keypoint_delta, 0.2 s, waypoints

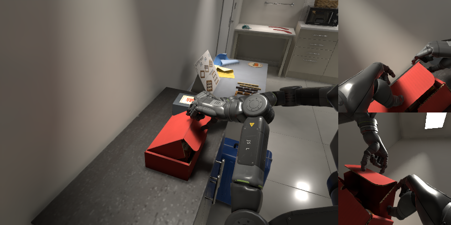R 105 458 732, -89 33 -33, -27 -94 -20, 28, tips 14 16 124, 15 76 125, 6 44 73, -10 41 65, -21 40 59. L 102 423 616, -41 87 29, 71 50 -49, 36, tips 15 -11 125, 15 -82 125, 6 -43 75, -10 -40 66, -22 -39 60. Base. Camera 587, 1 54 84, 100 -2 0

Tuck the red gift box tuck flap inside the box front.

R501500503502509502497492499t502493500i500506500m500500502r500500502l500499501 L492523502499501502494494506t500500500i500500500m500500500r500500501l500500501 B500500500
